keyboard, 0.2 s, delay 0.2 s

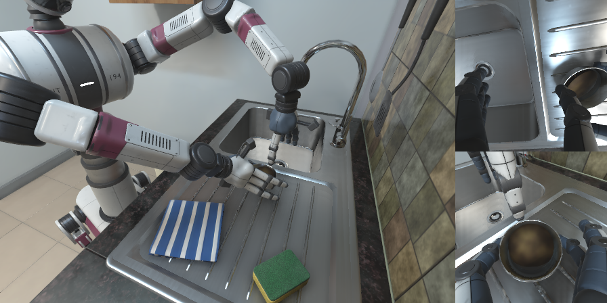R 104 433 483, 75 53 41, 48 0 -88, 75, tips 0 -49 145, 23 78 145, 0 44 147, -23 78 145. L 166 399 561, 3 100 3, -60 4 -80, 106, tips 0 49 153, 23 -74 147, 0 -74 147, -23 -74 147. Camera 1375, 0 58 81, 100 0 0

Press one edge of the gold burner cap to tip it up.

R> x15 L> d8 f3 w3 z20 thumb 0 7 -3
